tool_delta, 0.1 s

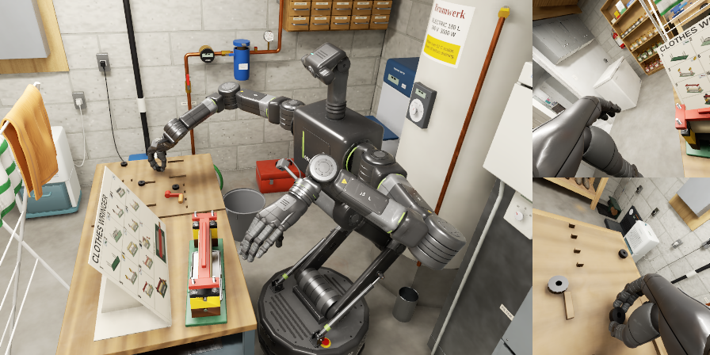R -425 845 1384, 0 100 0, -86 0 50, 20, tips 16 28 124, 24 62 125, 7 63 125, -10 40 61, -21 40 55. L 9 608 659, -26 94 -23, 70 34 63, 96, tips 15 12 123, 21 -106 124, 4 -106 125, -13 -107 122, -28 -104 102. Base. Camera 881, 2 54 84, 100 -3 0

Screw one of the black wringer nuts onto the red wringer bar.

R512482480500501494485t500512497i499494498m500494498r500500498l501501498 L500500500
